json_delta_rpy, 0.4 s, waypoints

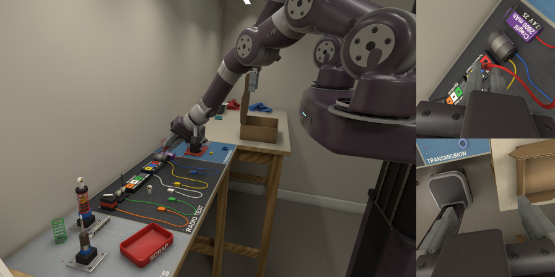R 323 -443 1152, 1 -1 -100, 0 -100 1, 94. L 585 -117 951, 67 1 -74, -65 -48 -60, 15. Base. Camera 223 664 1281, 24 -91 -33, -96 -27 4

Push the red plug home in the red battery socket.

{"right": {"position": {"x": -0.2, "y": 0.1, "z": 0.2}, "rotation": {"roll": 0.3, "pitch": 0.4, "yaw": 0.0}}, "left": {"position": {"x": 19.7, "y": 16.7, "z": -11.5}, "rotation": {"roll": -25.2, "pitch": 11.3, "yaw": 30.2}, "grip": 0.00}, "base": {"forward": -0.3, "left": 0.0, "turn_left": 0.0}}
